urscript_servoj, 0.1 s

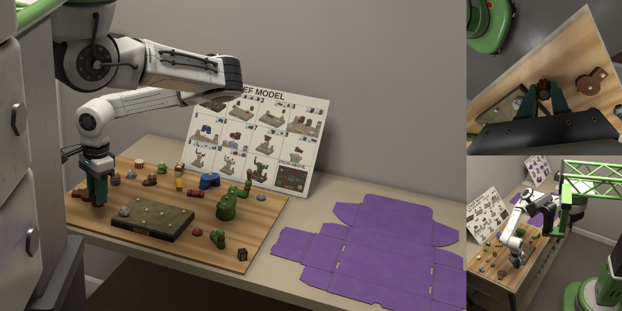R joints 50 76 -122 117 -118 70 -57, 627 50 909, 0 0 -100, 73 68 0, 27. Torso joints 572. Base. Camera -626 -253 1651, 90 -3 -43, 0 -100 7
servoj([0.8740, 1.3238, -2.1213, 2.0362, -2.0661, 1.2179, -0.9986])
rq_move(182)
set_torso([0.572])
set_base([0.000, 0.000, 0.0000])

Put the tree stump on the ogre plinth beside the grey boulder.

servoj([0.9599, 1.3277, -2.0881, 2.0265, -2.0399, 1.2377, -0.9175])
rq_move(191)
